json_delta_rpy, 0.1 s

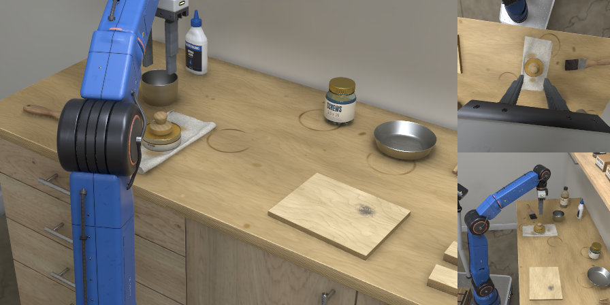R 677 229 195, 0 -1 -100, -15 99 -1, 55. Camera -310 -912 895, 62 59 -52, 69 -72 2

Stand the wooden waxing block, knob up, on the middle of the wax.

{"arm": {"position": {"x": 0.1, "y": 0.1, "z": 0.7}}}
